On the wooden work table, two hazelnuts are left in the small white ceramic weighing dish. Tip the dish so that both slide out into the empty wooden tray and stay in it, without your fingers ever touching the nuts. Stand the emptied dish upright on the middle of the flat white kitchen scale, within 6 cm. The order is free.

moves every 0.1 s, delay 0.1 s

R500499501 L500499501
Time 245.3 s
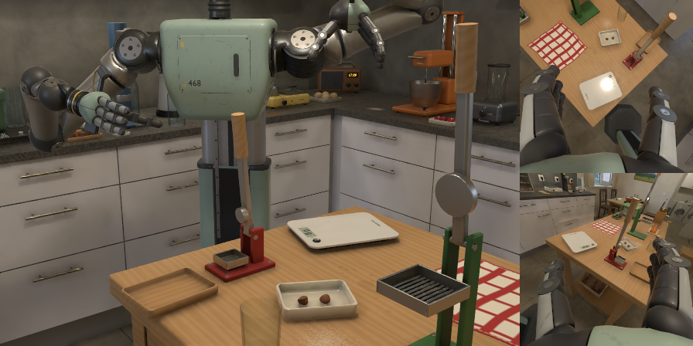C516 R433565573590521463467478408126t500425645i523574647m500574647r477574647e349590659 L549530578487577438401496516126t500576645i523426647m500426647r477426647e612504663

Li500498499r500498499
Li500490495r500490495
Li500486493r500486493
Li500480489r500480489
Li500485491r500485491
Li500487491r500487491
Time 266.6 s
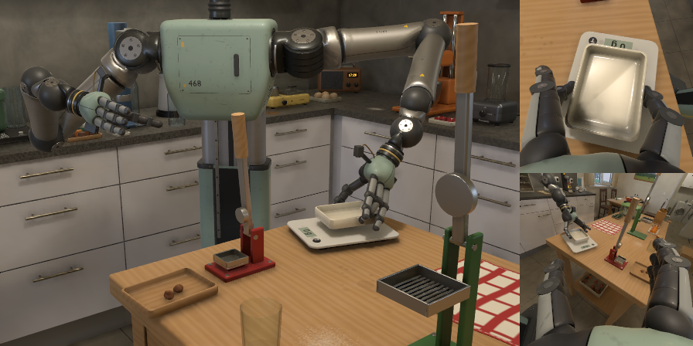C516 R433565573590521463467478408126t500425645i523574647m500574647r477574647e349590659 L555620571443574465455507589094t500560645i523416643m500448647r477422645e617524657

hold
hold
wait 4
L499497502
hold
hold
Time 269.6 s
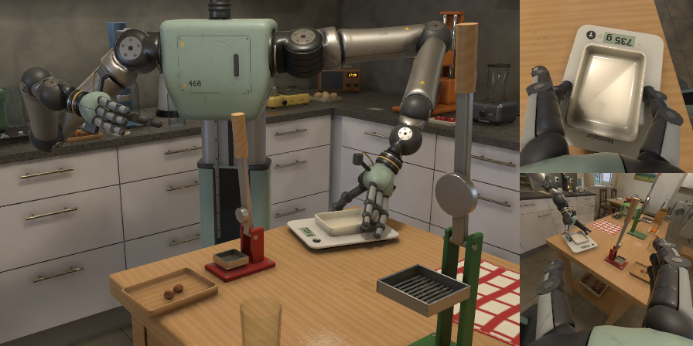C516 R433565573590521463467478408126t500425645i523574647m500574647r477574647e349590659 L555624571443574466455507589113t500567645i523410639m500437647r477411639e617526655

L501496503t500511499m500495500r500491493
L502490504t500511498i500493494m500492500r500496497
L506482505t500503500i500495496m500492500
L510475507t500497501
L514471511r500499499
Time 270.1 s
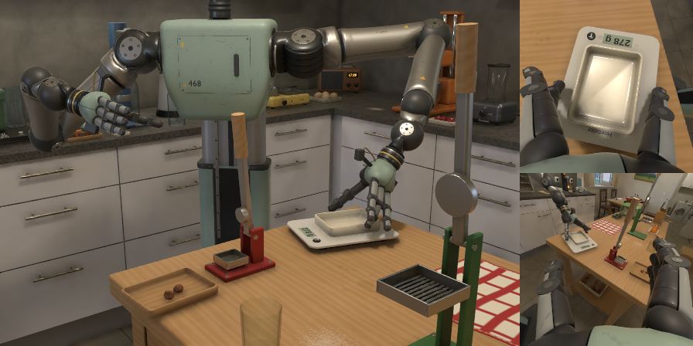C516 R433565573590521463468478408126t500425645i523574647m500574647r477574647e349590659 L557619573443574465455507589126t500580644i523405636m500427647r477398630e617522660

L518470513i500496497
L520472514t500499500i500496497e494487526
L520475514i500496497e494489525
L518478512i500496496
L516483510
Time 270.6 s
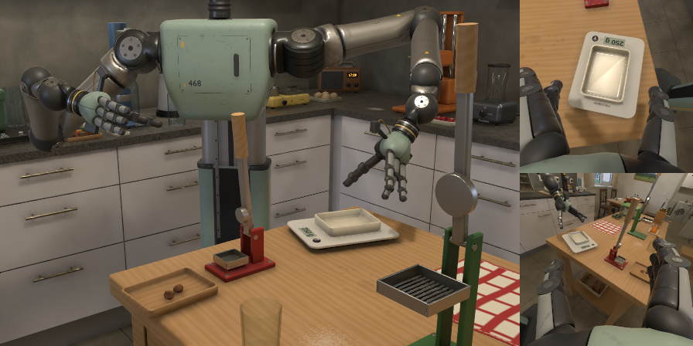C516 R433565573590521463468478408126t500425645i523574647m500574647r477574647e349590659 L567604579443574465455508589126t500576645i523400632m500426647r477399631e613514674

L511489507
L506493505
L503496503
hold
hold
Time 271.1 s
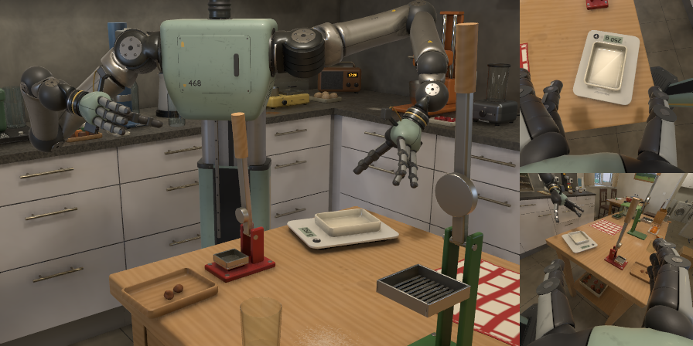C516 R433565573590521463467478408126t500425645i523574647m500574647r477574647e349590659 L572600582443574465455507589126t500575645i523398629m500426647r477399631e612512678

hold
hold
hold
hold
hold
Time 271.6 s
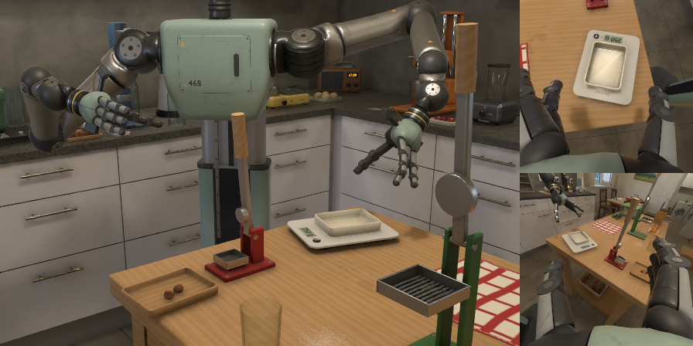C516 R433565573590521463468478408126t500425645i523574647m500574647r477574647e349590659 L572600582443574465455507589126t500575645i523398629m500426647r477399631e612512678

hold
hold
hold
hold
hold
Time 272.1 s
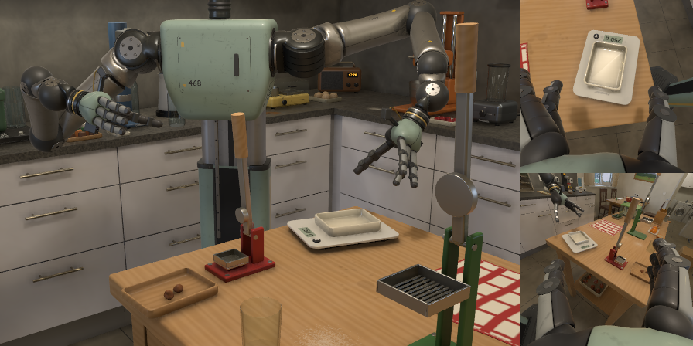C516 R433565573590521463468478408126t500425645i523574647m500574647r477574647e349590659 L572600582443574465455507589126t500575645i523398629m500426647r477399631e612512677

done
